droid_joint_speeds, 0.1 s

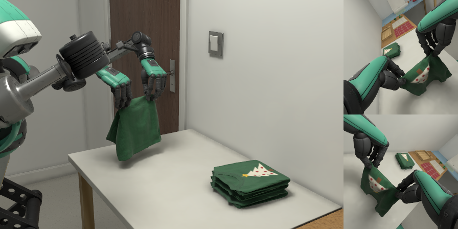R joints 131 4 -95 99 83 -103 131, 454 85 222, 12 9 -99, 79 -61 4, 2, tips 17 36 125, 22 53 126, 4 54 125, -13 47 122, -28 49 110. L joints 86 42 -47 83 101 -90 -26, 557 154 222, -12 -9 -99, -37 93 -4, 2, tips 14 -34 125, 21 -51 126, 3 -52 126, -13 -48 122, -28 -49 109. Torso joints 184. Base. Camera 285 -1195 593, 24 92 -30, 97 -25 1

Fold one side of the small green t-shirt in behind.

[-0.01, 0.46, -0.01, 0.39, -0.20, 0.26, -0.40, 1.00, 0.000, 0.000, 0.000, 0.000, 0.000, 0.000, 0.000, 0.000, 0.000, 0.000, 0.000, 0.000, 0.000, 0.000, 0.000, -0.05, 0.10, -0.02, 0.35, -0.20, 0.26, 0.57, 1.00, 0.000, 0.000, 0.000, 0.000, 0.000, 0.000, 0.000, 0.000, 0.000, 0.000, 0.000, 0.000, 0.000, 0.000, 0.000, 0.000, 0.000, 0.000, 0.00]
